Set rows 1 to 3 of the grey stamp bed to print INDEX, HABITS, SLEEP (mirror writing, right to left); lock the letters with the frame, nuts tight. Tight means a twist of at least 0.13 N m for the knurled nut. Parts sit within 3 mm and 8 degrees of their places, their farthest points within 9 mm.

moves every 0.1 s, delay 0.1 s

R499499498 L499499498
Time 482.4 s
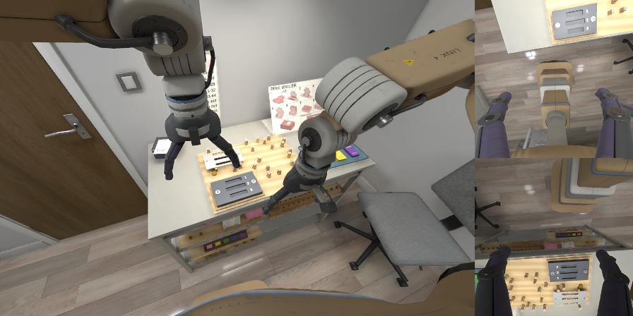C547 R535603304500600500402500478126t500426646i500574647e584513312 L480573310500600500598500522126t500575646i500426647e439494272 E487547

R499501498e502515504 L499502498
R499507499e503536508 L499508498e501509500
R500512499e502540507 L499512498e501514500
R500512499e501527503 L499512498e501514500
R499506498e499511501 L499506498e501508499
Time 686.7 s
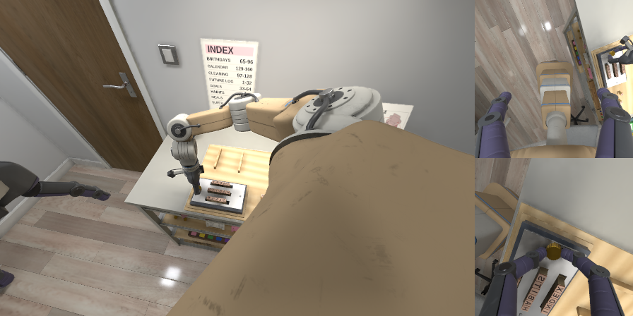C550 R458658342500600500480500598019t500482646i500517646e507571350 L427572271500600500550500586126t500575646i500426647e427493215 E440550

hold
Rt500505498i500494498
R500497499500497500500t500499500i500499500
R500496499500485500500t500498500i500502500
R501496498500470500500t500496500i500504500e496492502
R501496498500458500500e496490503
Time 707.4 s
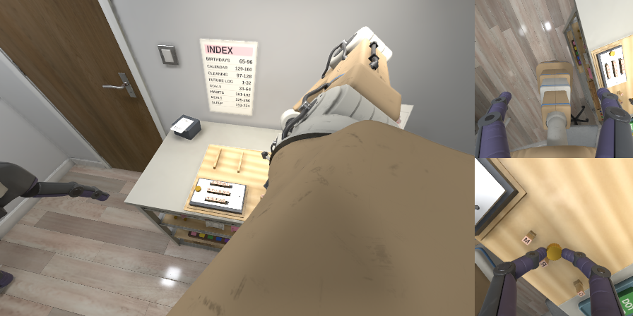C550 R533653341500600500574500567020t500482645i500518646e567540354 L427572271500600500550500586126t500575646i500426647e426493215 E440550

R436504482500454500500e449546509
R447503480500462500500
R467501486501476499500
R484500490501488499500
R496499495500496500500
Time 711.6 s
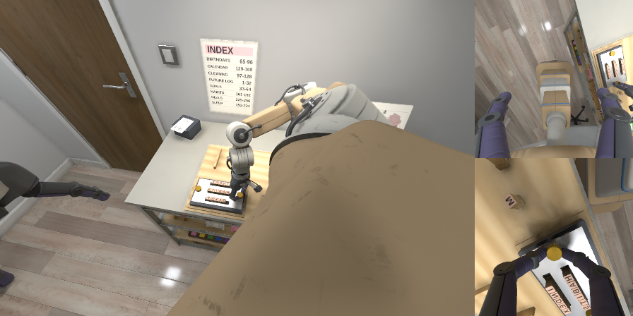C550 R502658334500600500427500432019t500482645i500518646e546567355 L427572271500600500550500586126t500575646i500426647e426493215 E440550

R501499498500556500500
R500499498500556500500
R500499498500557500500
R500499499500556500500
R500499499500556500500
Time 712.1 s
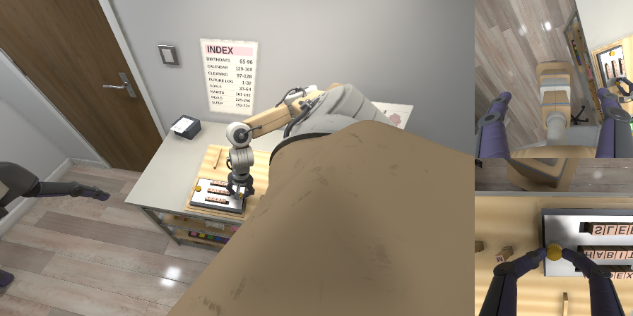C550 R502658333500600500405500532019t500482645i500518646e547569354 L427572271500600500550500586126t500575646i500426647e426493215 E440550

R500499498500554500500
R500499498500542500500e499499501
R500499499500527500500
R500498499500514500500
hold
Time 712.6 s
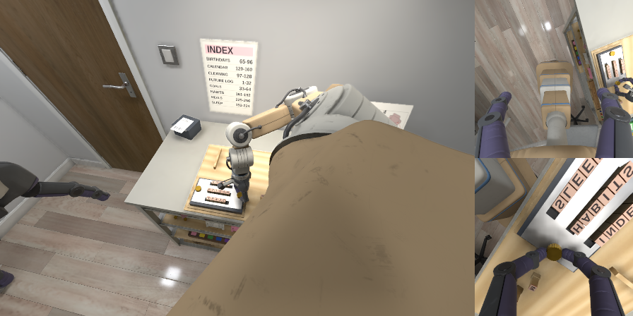C550 R502658333500600500461500592019t500482645i500518646e547569354 L427572271500600500550500586126t500575646i500426647e426493215 E440550

hold
R500499499501499500500t500506498i500492497
R500499499501496500500t500502499i500497499
R500497499500482500500t500499500i500501500
R500496499500467500500t500497500i500503500
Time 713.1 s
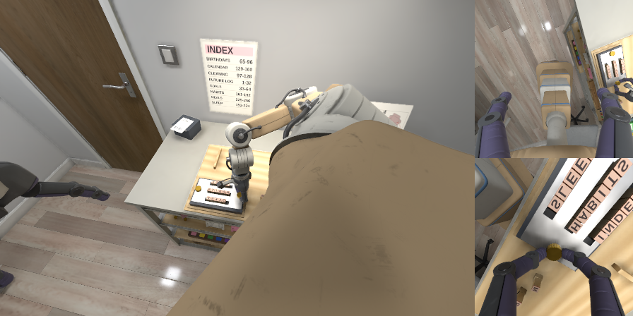C550 R502658333500600500462500593020t500482645i500518646e546570354 L427572271500600500550500586126t500575646i500426647e426493215 E440550

R500496499500455500500
R501497499500449500500
R501497498500445500500
R500498498500444500500t500499500
R500499498500445500500i500501500
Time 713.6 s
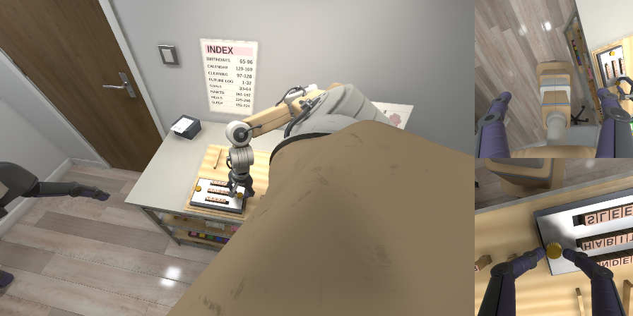C550 R502657333500600500406500534026t500479646i500521646e546568355 L427572271500600500550500586126t500575646i500426647e426493215 E440550

R500498499500445500500i500501501
R500498499500445500500t500499501
R501498498500444500500i500501501
R501498498500445500500t500499500
R500498499500445500500
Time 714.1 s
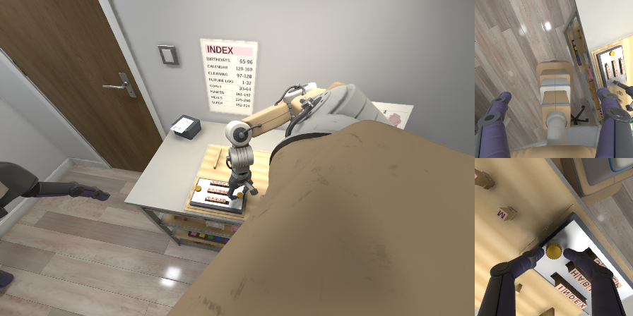C550 R502657333500600500424500435029t500477646i500522647e546567355 L427572271500600500550500586126t500575646i500426647e426493215 E440550

R500499499500445500500
R500499499501446500500
R500498499501444500500
R501498498500445500500e497495503
R501498498500444500500
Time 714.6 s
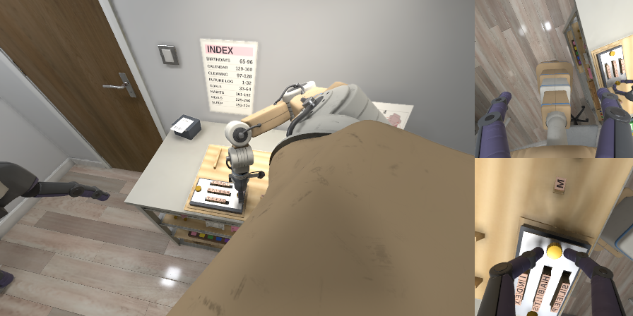C550 R502657333500600500527500404029t500477646i500522647e545566356 L427572271500600500550500586126t500575646i500426647e426493215 E440550

R500498499500445500500
R500498499500444500500
R501499499500445500500
R501499499500444500500
R500498498500445500500
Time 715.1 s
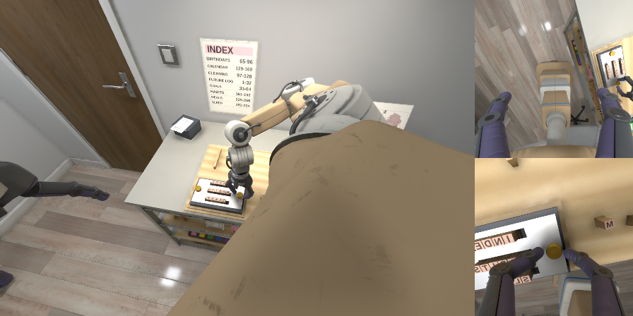C550 R502657333500600500597500475029t500477646i500522647e544565357 L427572271500600500550500586126t500575646i500426647e426493215 E440550

R500498498500444500500
R500498499500445500500
R501498499500445500500
R501498499500445500500
R500500499500444501500
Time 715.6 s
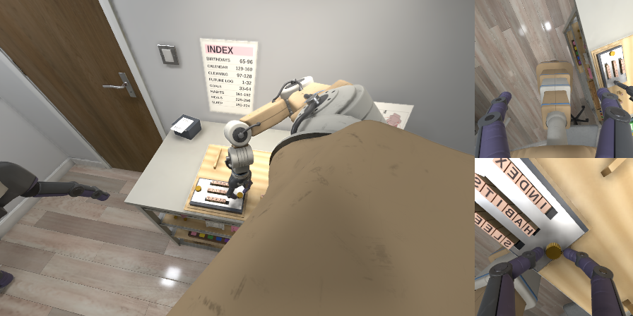C550 R502657333500600500578500563029t500477646i500522647e544564357 L427572271500600500550500586126t500575646i500426647e426493215 E440550

R500501498500448500500
R501501498500461500500
R500500499500474500500
R500499499500487500500
hold
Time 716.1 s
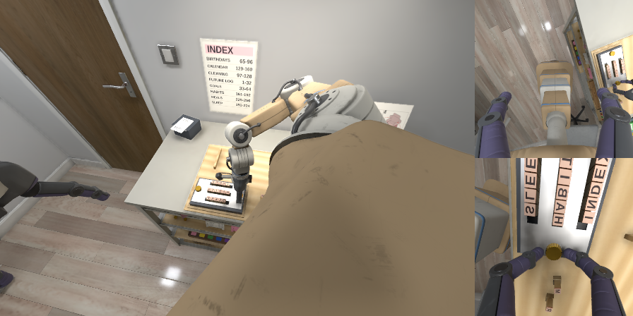C550 R502658333500600500506500600029t500477646i500522647e544564357 L427572271500600500550500586126t500575646i500426647e426493215 E440550

hold
R501498498500501500500t500504500i500495500
R501498498500505500500
R501498499500520500500t500504500i500494500
R500499499500536500500t500504500i500494500
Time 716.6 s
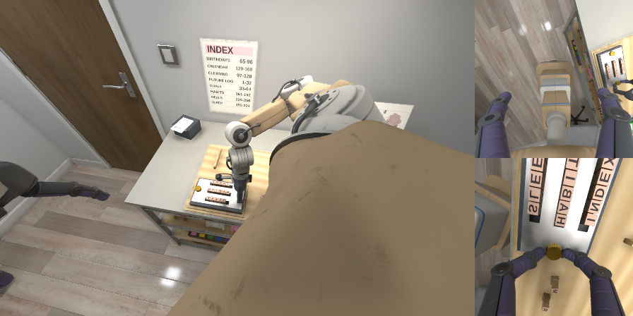C550 R502658333500600500506500600024t500479646i500520647e544564357 L427572271500600500550500586126t500575646i500426647e426493215 E440550

R500499498500546500500t500501500i500497499
R500499498500552500500t500504498i500493497e499499500
R500499499501556500500t500507497i500488495
R500498499501556500500t500508497i500486495
R500498498500555500500t500508497
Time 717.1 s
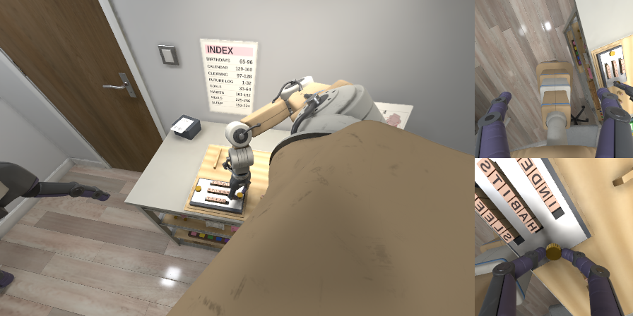C550 R502658333500600500580500560020t500481645i500518647e544565357 L427572271500600500550500586126t500575646i500426647e426493215 E440550

R500498499500555500500
R500498499500556500500
R500498499501556500500
R500498499501555500500
R500498499500556500500
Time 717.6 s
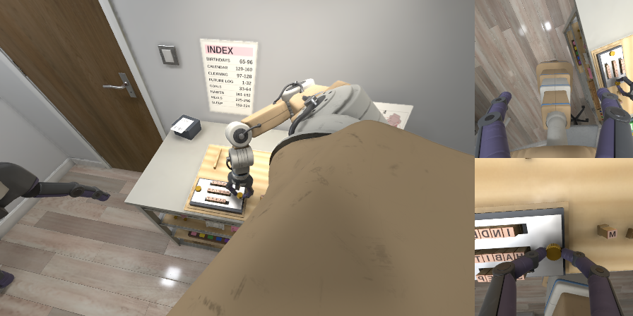C550 R502658333500600500592500462020t500481645i500517647e545566356 L427572271500600500550500586126t500575646i500426647e426493215 E440550

R500498499500555500500
R500498499500556500500
R501499499500555500500
R501498499500556500500
R501498499500556500500
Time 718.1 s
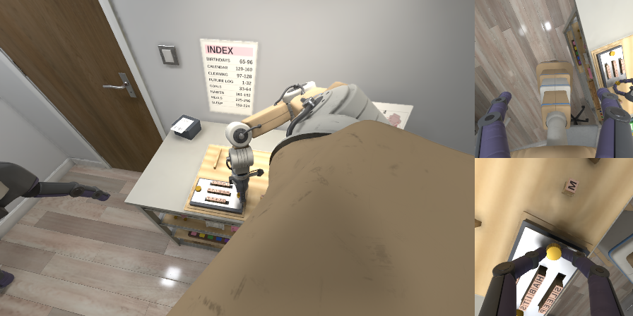C550 R502658333500600500513500401020t500482645i500517647e546567355 L427572271500600500550500586126t500575646i500426647e426493215 E440550

R500498499500555500500e498500500
R500498499500556500500
R501498499500556500500
R501498498500555500500
R501498498500555499500
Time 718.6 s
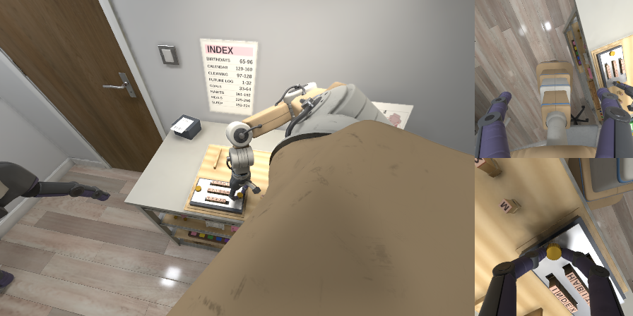C550 R502658333499600500415499448020t500482645i500518647e546568355 L427572271500600500550500586126t500575646i500426647e426493215 E440550

R501498499500556499500
R501498499500556500500
R501498498500555500500
R501498498500556500500
R500499499500555500500
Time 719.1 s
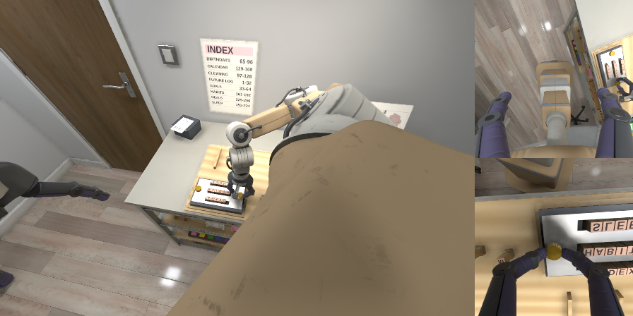C550 R502658333500600500408500538020t500482645i500518647e547569354 L427572271500600500550500586126t500575646i500426647e426493215 E440550

R500498499500552500500
R501498498501541500500
R501498498501526500500
R500498498500513500500
hold
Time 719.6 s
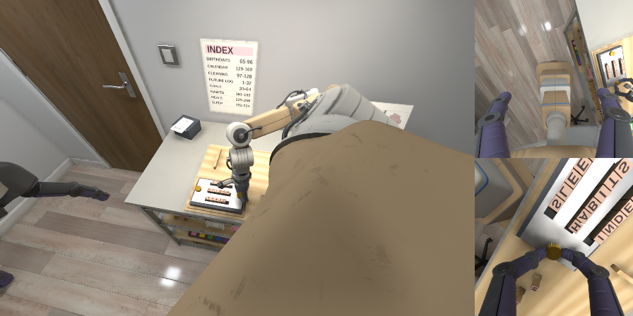C550 R502658333500600500467500594020t500481645i500517647e547570353 L427572271500600500550500586126t500575646i500426647e426493215 E440550

hold
Rt500506498i500490496
R500498498500496500500t500502500i500496499
R500497498500482500500t500499500i500501500
R500496499500467500500t500497500i500503500
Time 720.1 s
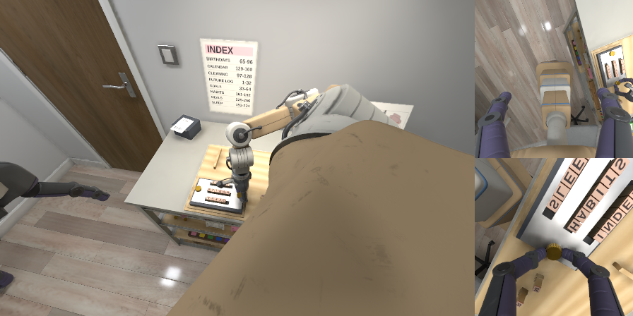C550 R502658333500600500463500593021t500481646i500518647e547571353 L427572271500600500550500586126t500575646i500426647e426493215 E440550

R500496499500455500500t500496500i500503500e496492505
R501496499500448500500e496491505
R501497499500446500500t500500499i500502500e498494503
R501498498500445500500t500501500i500502500
R500499499500445500500t500500501
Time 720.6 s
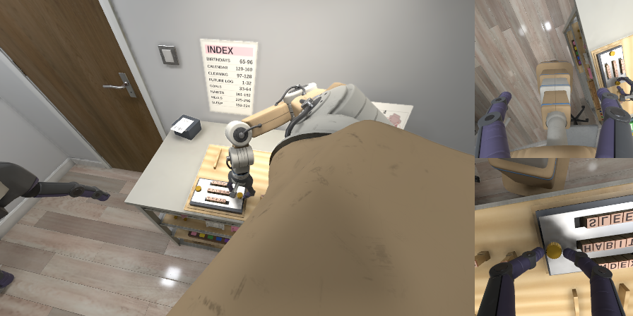C550 R502657333500600500404500528028t500478645i500522647e546568355 L427572271500600500550500586126t500575646i500426647e426493215 E440550

R500499499500444500500t500499501
R501498498500445500500
R501498498500443500500
R500498499500444500500
R500499499500444500500
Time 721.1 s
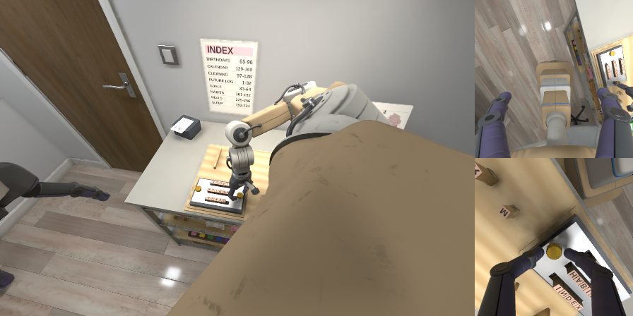C550 R502657333500600500428500430029t500477646i500523647e546567355 L427572271500600500550500586126t500575646i500426647e426493215 E440550

R500499499500445500500
R500498498500445501500
R500498498500445501500
R501498499501445500500
R501498499501443500500
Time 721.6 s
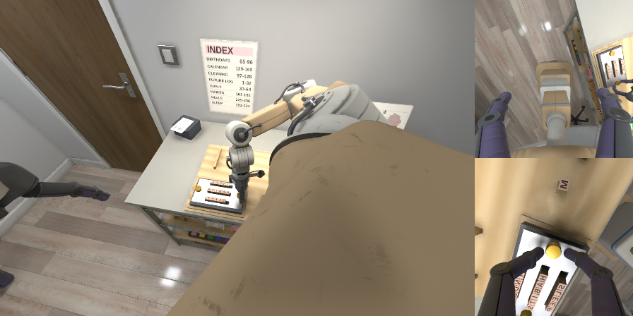C550 R502657333500600500524500403029t500477646i500523647e545566356 L427572271500600500550500586126t500575646i500426647e426493215 E440550

R500499499500443500500
R500499499500444500500e497496503
R500498498500444500500
R501498498500445500500
R501499499500445500500
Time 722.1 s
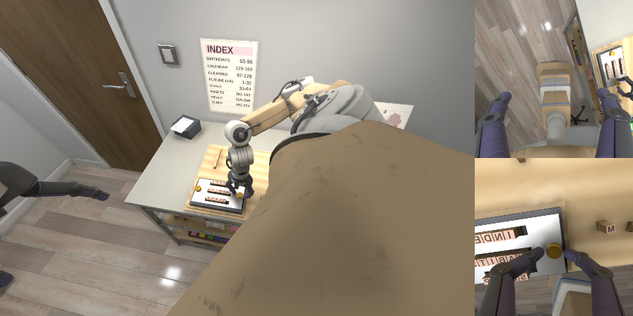C550 R502657333500600500596500473029t500477646i500523647e544565357 L427572271500600500550500586126t500575646i500426647e426493215 E440550

R500498499500443500500
R500498499500444500500
R501499499500445501500
R501499499500444501500
R501499498500445500500
